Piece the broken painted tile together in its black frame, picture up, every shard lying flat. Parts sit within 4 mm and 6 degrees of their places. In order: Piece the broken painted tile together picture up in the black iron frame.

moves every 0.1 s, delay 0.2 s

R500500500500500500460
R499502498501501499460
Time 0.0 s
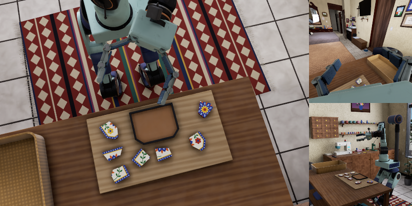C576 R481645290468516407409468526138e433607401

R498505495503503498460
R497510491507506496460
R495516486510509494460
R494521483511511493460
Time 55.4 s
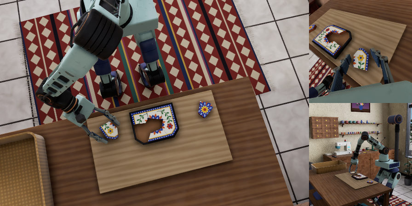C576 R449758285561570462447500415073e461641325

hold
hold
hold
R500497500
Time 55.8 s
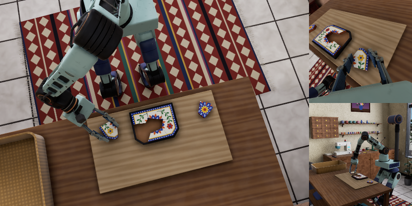C576 R449758285561570462447500415057e461642325

R500491500
R504485500500501500500
R510479500500504500500
R520479499500508500500
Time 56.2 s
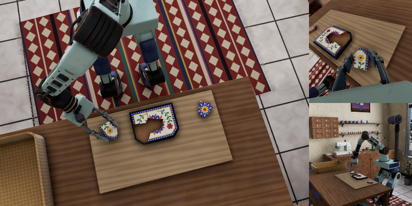C576 R450755285560570462446500416056e462638327

R532486498500512500500e526477528
R542493497500515499500e531480530
R545497498500516499500
R543500499500516500500
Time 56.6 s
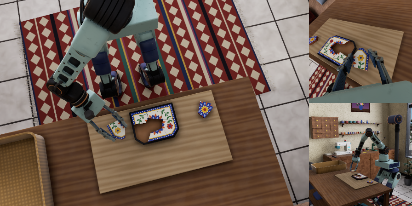C576 R463748283553570452433500426056e472628339

R540504499500515500500
R531506500500511500500
R518506500500507500500
R508504500
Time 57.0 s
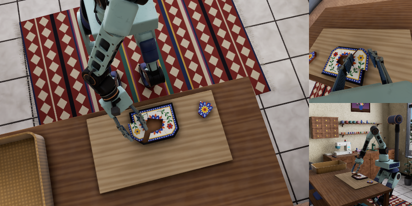C576 R480750283541570441418500442056e484624351

hold
hold
hold
R500502499
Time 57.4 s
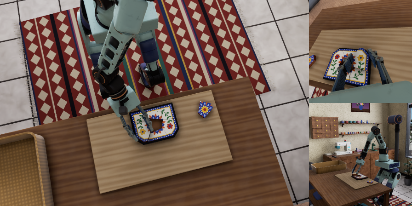C576 R482751283540570440417500444056e486624351

R499505499
R499508499
R500509500
R500508500
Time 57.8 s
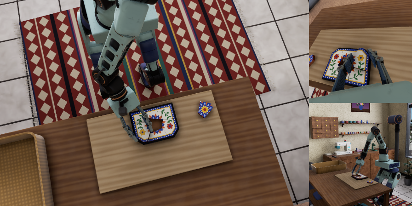C576 R482753283540570440417500444056e487626349

R498506499
R499504499
R499503499
hold
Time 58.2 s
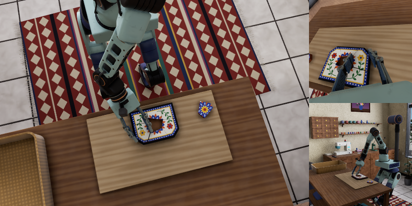C576 R482756282540570440417500444056e488629346

hold
R499500499500500500510
R499500499500500500507
hold
hold
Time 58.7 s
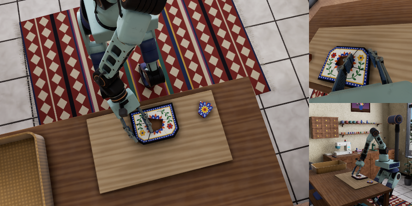C576 R482756282540570440417500444059e488629345

hold
R500496501
R501492501
R504490500500501500500
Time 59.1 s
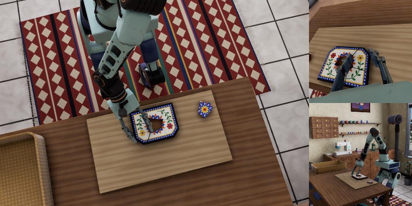C576 R481756282540570440417500444064e488629346

R510489498500503500500
R524488497500507501500
R538487497500511500500
R547489498500514500500
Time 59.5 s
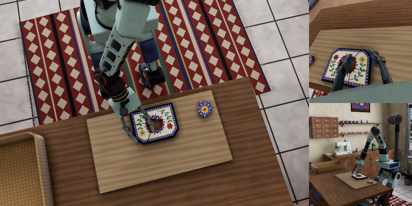C576 R485751281538570439415500447064e489624354

R550492498500515500500
R551494500500516500500
R550496503500517500500
R548498507500518500500
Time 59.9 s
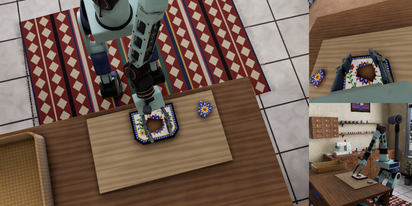C576 R505747280524570432406500466064e501622372

R547499510500518500500
R543500514499518500500
R539501519499519500500
R533502524499519500500
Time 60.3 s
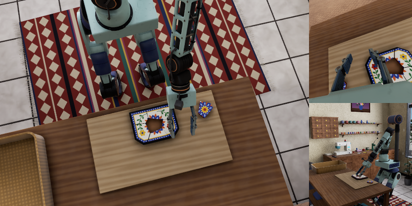C576 R526746283505570429400500493064e522635396

R528504528500518500500
R524506531500518500500
R520509533500518501500
R516512532500516501500
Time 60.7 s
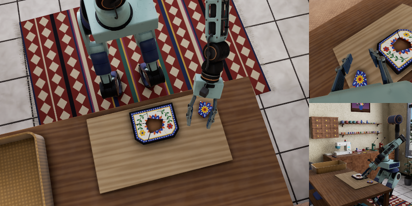C576 R540747294485570430402500521064e534658420

R511514527500513500500
R506513517500508500500
R502510507500504500500
R500506502
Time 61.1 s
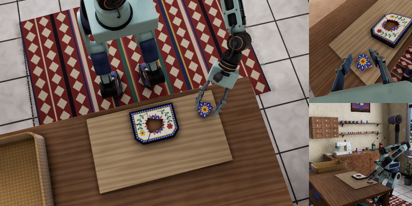C576 R547752307470569434409500542064e536672428

hold
hold
hold
R500504499
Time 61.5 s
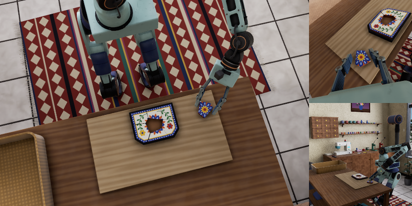C576 R548754308468569435410500544064e537673428

R500509499
R500508499e502509501
R499504500e501507502
R500502500e500502501
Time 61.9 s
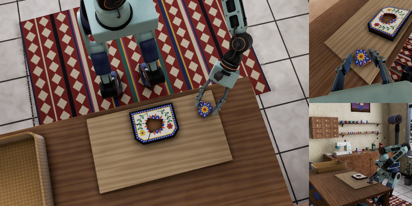C576 R548756308468569435410500544064e537675428

R500501500
hold
R500500500500500501471
R500500500
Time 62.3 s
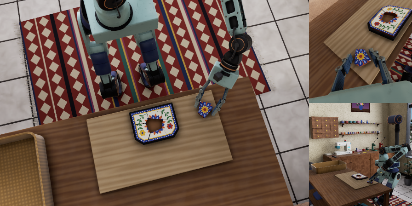C576 R548757308468569435410500544064e537676428

hold
hold
hold
hold
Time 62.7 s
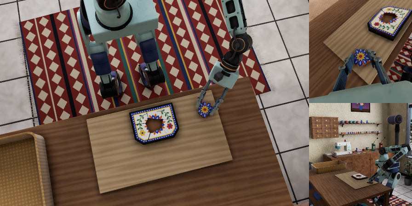C576 R548757308468569435410499544048e537676428

R500499500
R500493500
R500487500
R498482498500497499500
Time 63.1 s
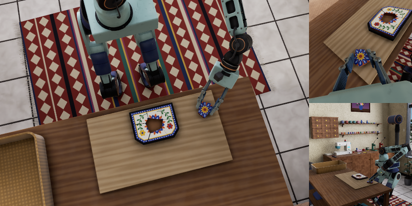C576 R548756308468569435410499544048e537676428

R495480496500494500500
R492485493500489500500
R490493490500484500500
R488497489499482500500
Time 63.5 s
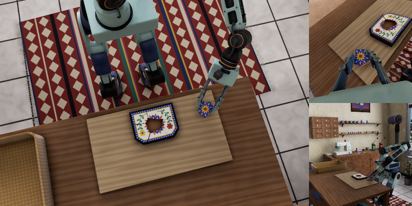C576 R545749306475569432406500535048e534666429

R487498489499482500500
R487498489500482500500
R488498489500482500500
R487499490500482500500
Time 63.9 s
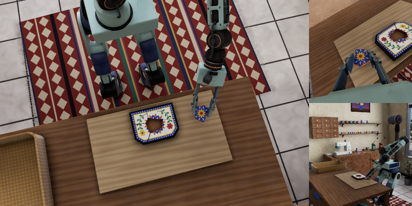C576 R540748301494569428400500508048e528649422

R487499490500482500500
R487498490501482499500
R487498491501482499500e469465444
R487498491500482500500e469473447
